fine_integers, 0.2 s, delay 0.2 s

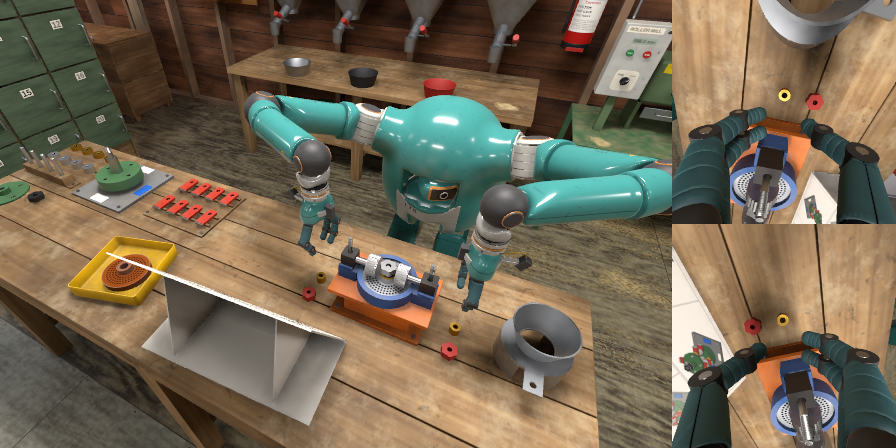R 500 -174 139, -3 1 -100, -98 17 3, 38, tips 0 -28 145, 12 27 146, -12 27 146. L 500 172 138, -1 -2 -100, 98 18 -1, 38, tips 0 28 145, 12 -27 146, -12 -27 146. Base. Camera 1025 134 726, -68 -34 -66, -44 90 -1
50021,-17368,13882,20143,-23970,-430,3816,0,-2800,14511,1151,2732,14633,-1152,2721,14634,49985,17182,13822,20099,24083,-343,3778,0,2779,14530,1152,-2713,14630,-1152,-2703,14634,0,0,0

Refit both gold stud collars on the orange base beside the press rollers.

50117,-17603,7388,22187,-22119,-23,3815,0,-2748,14505,1151,2762,14626,-1152,2753,14627,50121,17343,7324,22126,22241,43,3802,0,2750,14525,1151,-2662,14711,-1152,-2714,14628,-6,14,3
